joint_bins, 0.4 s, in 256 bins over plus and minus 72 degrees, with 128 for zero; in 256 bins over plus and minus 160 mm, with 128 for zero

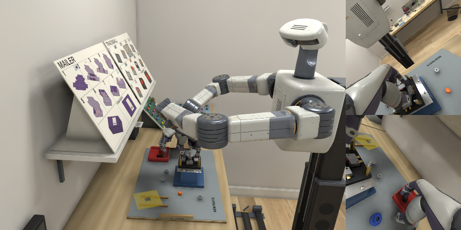R joints 73 46 -91 107 48 -54 48, 562 -129 921, 0 0 -100, 91 42 0, 46, tips 15 16 124, 23 78 125, 6 77 125, -10 40 66, -21 39 59. L joints 86 14 -94 75 120 -105 -116, 468 44 989, -2 4 -100, 100 0 -2, 20, tips 15 -22 124, 15 -70 125, 7 -43 68, -10 -42 59, -22 -41 53. Torso joints 740. Base. Camera 471 1118 1579, 6 -93 -36, -100 -8 2

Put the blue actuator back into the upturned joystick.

127 132 126 141 123 126 133 102 128 132 128 128 126 128 128 127 128 128 129 127 128 128 128 128 128 128 128 128 128 128 51 128 127 128 128 128 128 128 128 130 128 128 131 128 128 130 129 128 128 128
